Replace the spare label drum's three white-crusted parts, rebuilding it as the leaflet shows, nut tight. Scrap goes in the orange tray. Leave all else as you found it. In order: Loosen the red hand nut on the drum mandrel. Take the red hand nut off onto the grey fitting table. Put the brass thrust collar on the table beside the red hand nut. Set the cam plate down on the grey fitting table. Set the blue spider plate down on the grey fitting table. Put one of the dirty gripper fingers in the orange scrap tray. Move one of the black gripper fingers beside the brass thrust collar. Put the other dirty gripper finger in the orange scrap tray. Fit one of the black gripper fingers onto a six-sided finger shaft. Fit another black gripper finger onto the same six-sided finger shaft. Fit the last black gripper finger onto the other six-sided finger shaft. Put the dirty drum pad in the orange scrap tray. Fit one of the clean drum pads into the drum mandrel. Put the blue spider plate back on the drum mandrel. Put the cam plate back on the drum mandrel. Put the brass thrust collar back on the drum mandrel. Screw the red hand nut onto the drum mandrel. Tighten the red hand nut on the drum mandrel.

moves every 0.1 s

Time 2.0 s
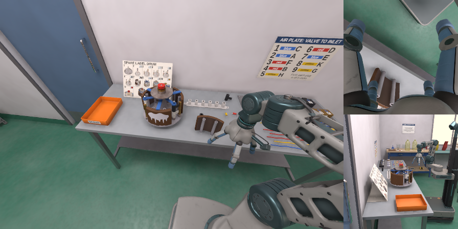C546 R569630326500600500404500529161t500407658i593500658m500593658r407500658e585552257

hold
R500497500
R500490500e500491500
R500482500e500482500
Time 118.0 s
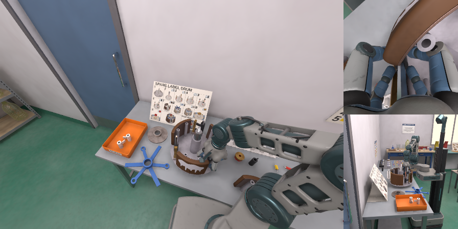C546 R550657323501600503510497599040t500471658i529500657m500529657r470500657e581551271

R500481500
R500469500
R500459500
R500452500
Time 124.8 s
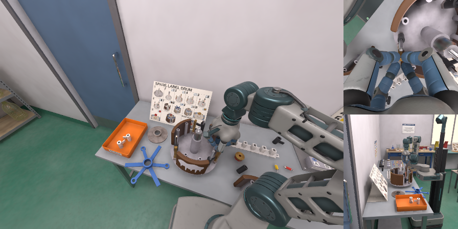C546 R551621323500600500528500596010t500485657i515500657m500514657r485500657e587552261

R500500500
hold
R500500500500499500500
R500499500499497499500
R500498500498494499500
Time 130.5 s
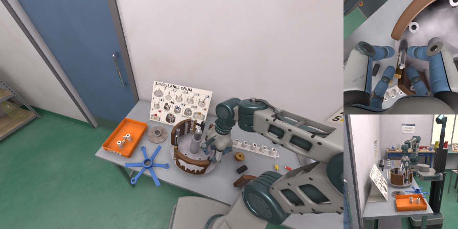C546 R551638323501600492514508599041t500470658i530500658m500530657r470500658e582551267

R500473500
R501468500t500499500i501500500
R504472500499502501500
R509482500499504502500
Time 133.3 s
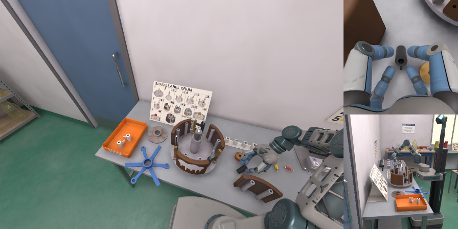C546 R603671319449584484536538585042t500469658i531500658m500530657r470500658e615566286

R493512498t500512500i488500500m500488500r512500500
R495508498t500512500i488500500m500488500r513500500
R497504499t500509500i491500500r509500500
Rt500503498i494500497m500494497r506500497
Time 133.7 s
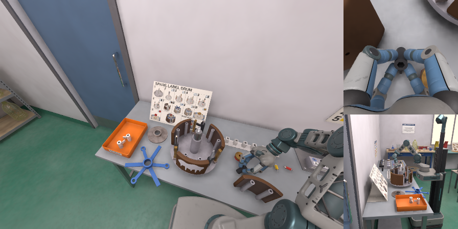C546 R601674319449585484536538585022t500480659i521500659m500521659r480500659e615566287

Rt500508494i486500491m500486491r514500491
Rt500514491i478500486m500478486r522500486
Rt500513493i479500488m500479488r521500488
Ri480500489m500480489r520500489
R500495500
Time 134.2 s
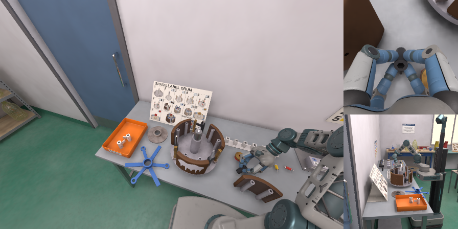C546 R601674318449585484536538585020t500481656i520500656m500519656r481500657e615566287

R500488500
R499477500
R497466500
R491458501500499501500
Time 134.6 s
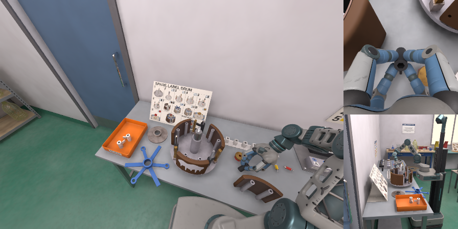C546 R600664319449585484537538585020t500481656i520500656m500519656r481500657e612562283

R483455501500498501500
R476455502501498500500
R471457502502498498500e477486484
R467459502503498495500
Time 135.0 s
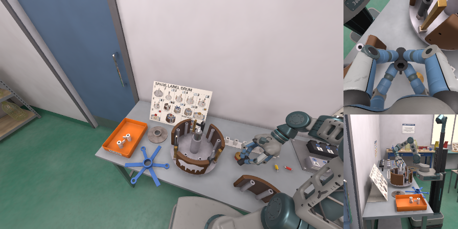C546 R593647319451586485535536586020t500481656i520500656m500519656r481500657e602555276

R465460502504498491500
R462462503504498488500
R460465503505498487500
R458467503505498486500
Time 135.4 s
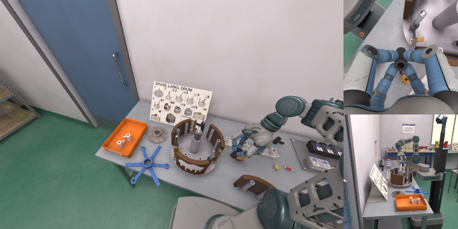C546 R578631321465593489538525589020t500481656i520500656m500519656r481500657e587551264

R457469502505498485500
R457474503505497485500
R459481504505497486500
R465489503504498488500
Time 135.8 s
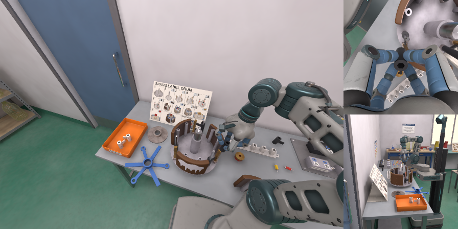C546 R558618323490599497538507592020t500481656i520500656m500519656r481500657e581552258

R474499501503498491500
R484507500502498495500
R493512500501499497500
R498511500
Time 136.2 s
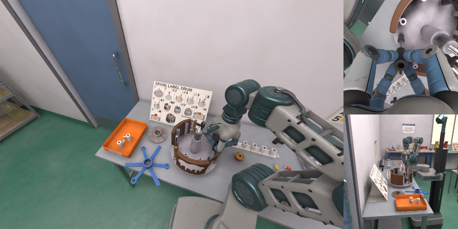C546 R551619323499600499536501593020t500481656i520500656m500519656r481500657e581556258

hold
R500501500501499500500
hold
hold
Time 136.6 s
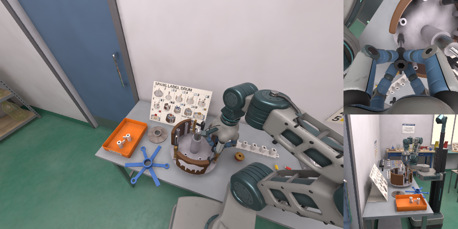C546 R550621323500600500536500593020t500481656i520500656m500519656r481500657e582556258

hold
R500501500500500499500
R501502501500500498500
R501503501
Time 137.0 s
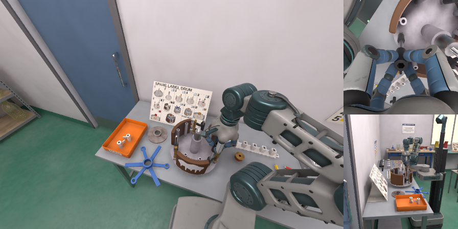C546 R550622323501600500536500593020t500481656i520500656m500519656r481500657e582556259

R500504500500500499500
R500505500
R500505500
R500504500
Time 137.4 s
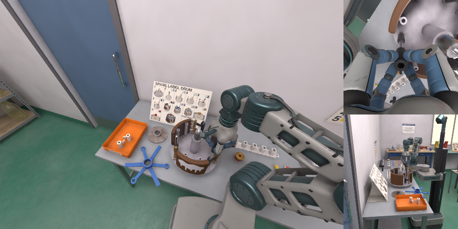C546 R551624323502600500535499593020t500481656i520500656m500519656r481500657e583556259

R500504500
R500504500
R500504500
R500503500
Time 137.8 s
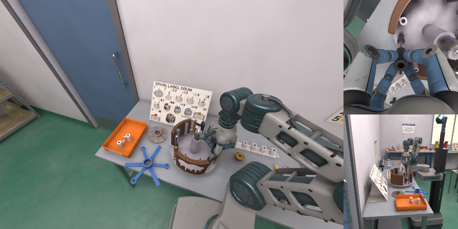C546 R551625323502600500536499593020t500481656i520500656m500519656r481500657e582556259

R500502500
hold
hold
hold
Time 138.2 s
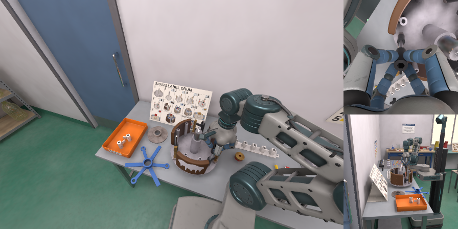C546 R551626323502600500536499593020t500481656i520500656m500519656r481500657e582556259

R500506500
R500514500
R500521500
R500524500
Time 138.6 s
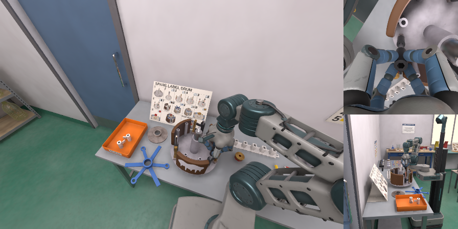C546 R550632323502600500536499593020t500481656i520500656m500519656r481500657e582556260

R500525499
R501523499e502495507
R501517500e503495507
R501511500e502496505
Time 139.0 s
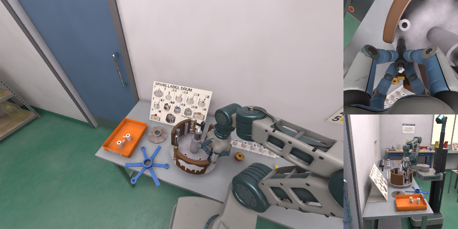C546 R551642323502600500536499593020t500481656i520500656m500519656r481500657e581554263

R499508500e501498504
R499507500t500508496i485500493m500485492r516500492e501498504
R500505500500499500500t500503499i495500498m500495498r505500498e502498503
Rt500499500i501500500m500501500r499500500e502498502
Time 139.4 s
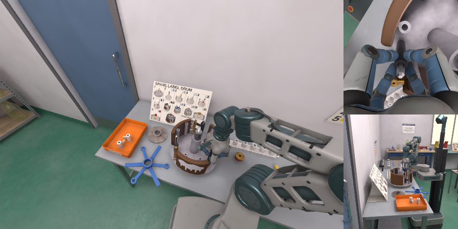C546 R550644323502600500535499594021t500480656i521500657m500520657r480500657e582553265

Rt500497500i503500500m500503500r497500500
Rt500495500i505500500m500505500r495500500
Rt500492500i508500500m500508500r491500500
hold
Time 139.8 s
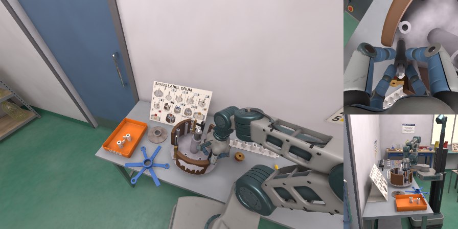C546 R550645323502600500535499594034t500473656i527500657m500526657r474500657e582553265

Rt500496501i504500501
R500498500r498500500
R500491500
R501482500e507499496
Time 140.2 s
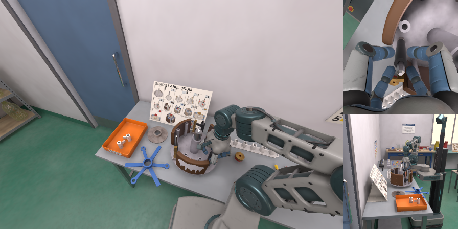C546 R550643323502600500535499594040t500471657i530500658m500529657r470500657e583553264

R501472500
R500465500
R499469500
R502478501500499500500m500500501
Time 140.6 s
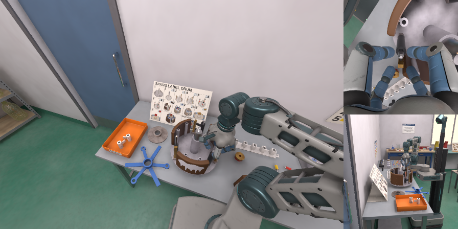C546 R551629323502600500534499594040t500471657i529500658m500529657r470500657e586554262

R511487504500496500500
R521494507499495500500
R533499511499494500500
R543503514500493500500
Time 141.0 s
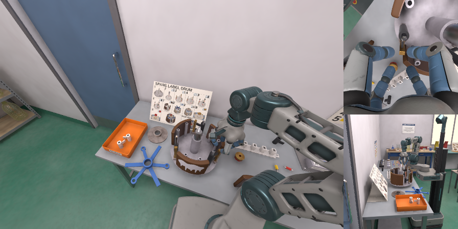C546 R562627327502600500526500596040t500471657i529500658m500530658r470500657e584553260

R548506516500494499500
R550508517500494499500
R551509518501494500500
R552509517501495500500
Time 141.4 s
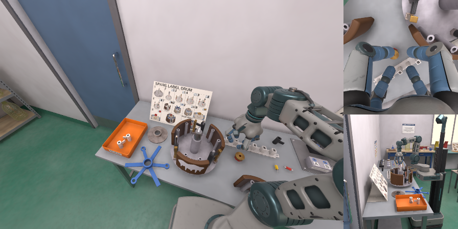C546 R581629333501600499518500598040t500471657i529500658m500529658r470500657e583551262

R551510517501495499500
R550511518501495499500
R550512518501495499500
R551512517500496499500
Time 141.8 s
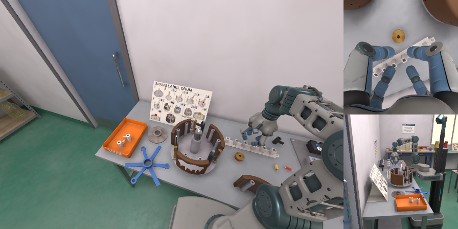C546 R605635341501600500510500599040t500471657i529500658m500529658r470500657e586551272

R551513517500496499500
R550513517501495499500
R550513517501495500500
R550513518501495500500
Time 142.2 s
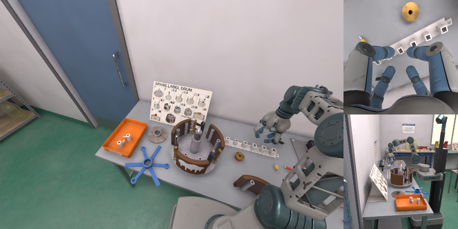C546 R624639347500600499504501600040t500471657i529500658m500529658r470500657e595555285

R550515518501495499500
R550515517501495499500
R550515517501495499500
R549516518500495499500
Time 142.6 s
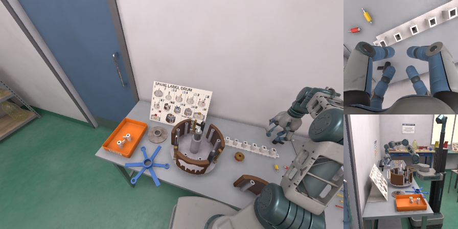C546 R649647355500600500495500600040t500471657i529500658m500529658r470500657e607563296

R548517519500495499500
R548518518501495499500
R546519516501494499500
R540519515501494499500
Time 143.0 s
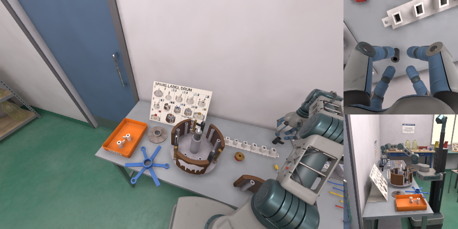C546 R669654361499600499486501599040t500471657i529500658m500529658r470500657e620579308

R528517513501494499500
R517514508501495499500
R507507504501497499500
R502502503
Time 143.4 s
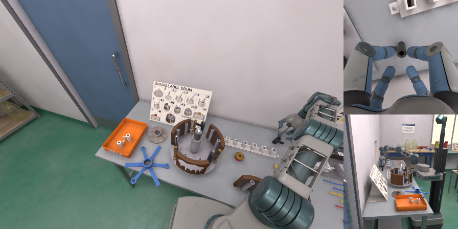C546 R676659364499600500480500598040t500471657i529500658m500529658r470500657e625591312

hold
hold
hold
hold
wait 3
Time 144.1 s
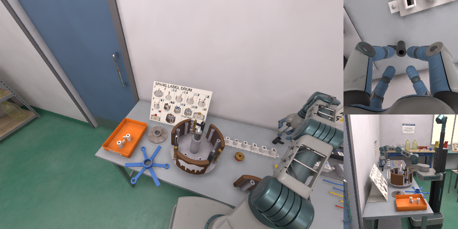C546 R676659364500600500481500598040t500471657i529500658m500529658r470500657e625591313

R499509501
R499518502
R500525501
R500527500t500506500i493500500m500493500r505500500
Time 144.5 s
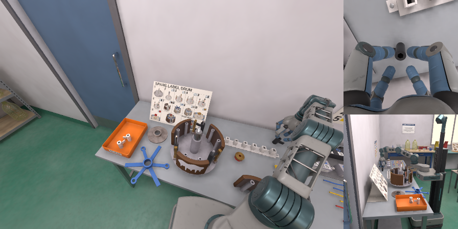C546 R676666365500600500481500598040t500471657i529500658m500529658r470500657e626592313

R500522500t500512500i487500500m500487500r511500500
R500514501t500512500i487500500m500487500r511500500
R500507500t500505500i494500499m500494499r511500500
Rm500497498r501500499e502503497
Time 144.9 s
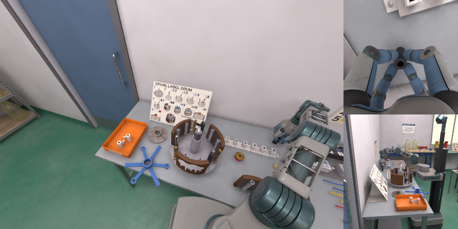C546 R676672365500600500481500598022t500480658i520500659m500521659r478500658e626594314

Rt500507496i489500494m500488494r509500495
Rt500513493i481500490m500480489r517500490
R499500500t500516491i476500487m500475486r522500487
R499492500t500515492i477500488
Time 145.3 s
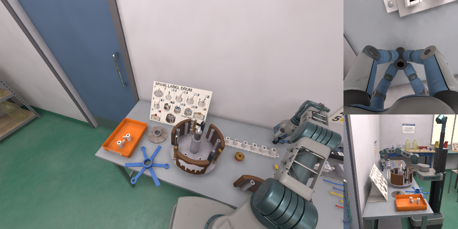C546 R676672365500600500481500598020t500481657i519500657m500520658r479500657e627595313

R499482500m500476487
R493472500500504500500i478500488r521500489
R484467499499508500500
R473463497499509500500
